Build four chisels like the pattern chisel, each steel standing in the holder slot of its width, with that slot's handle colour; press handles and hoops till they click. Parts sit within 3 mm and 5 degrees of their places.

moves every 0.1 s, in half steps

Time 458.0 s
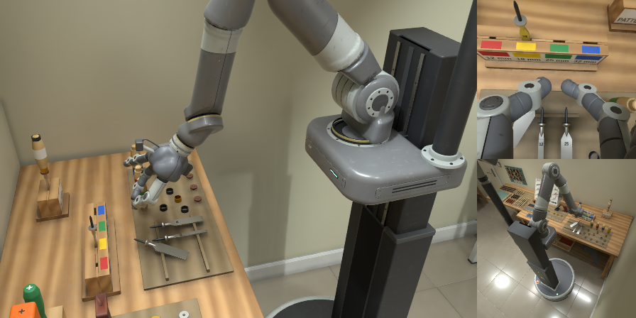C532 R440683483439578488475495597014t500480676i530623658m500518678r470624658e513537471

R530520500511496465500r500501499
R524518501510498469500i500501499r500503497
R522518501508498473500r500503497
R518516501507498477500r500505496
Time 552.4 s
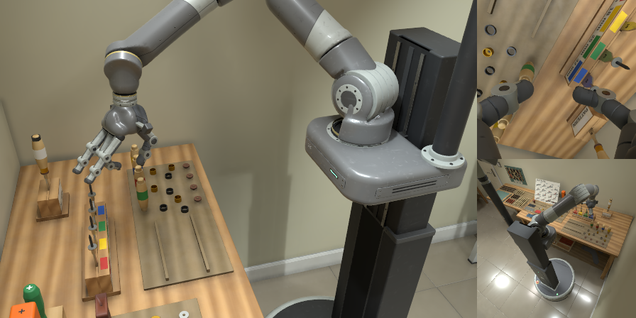C532 R431670502494599490426489434044t500461664i530624657m500529660r470625657e515553540

R516510516498536498500t500510491e511492506
R516512516500536498500t500507496m500499500e509494505
R516510516500534498500t500499504i500498502m500490496r500497502
R514510516498536498500t500493504i500501500m500499500r500500501
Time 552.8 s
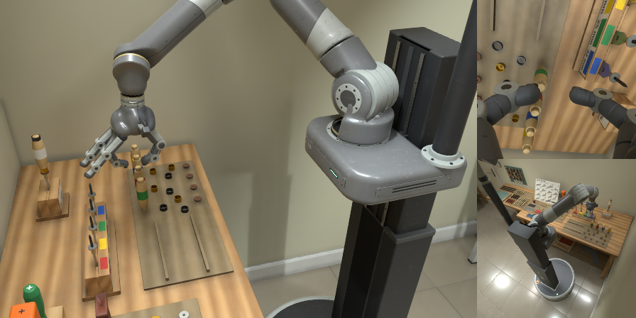C532 R434672506493599492410490457032t500467659i530624658m500523658r470623658e518551540

R516510514498536498500t500502500m500502501
R516510516500536498500r500502499
R514510516500536500500
R514510514498536498500
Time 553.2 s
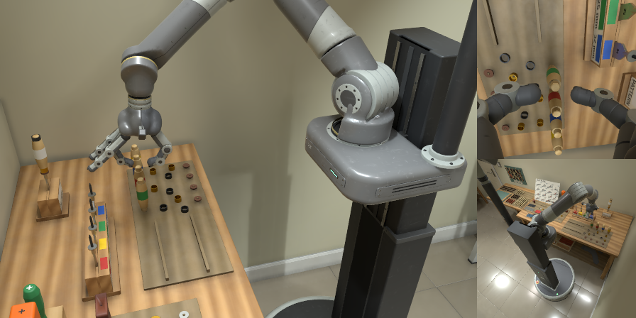C532 R437675509491599493402490484034t500470658i530624658m500527660r470625656e519549539

R514512516498536498500
R514512516500536498500
R514510514500536498500e505494497
R514510514498536498500
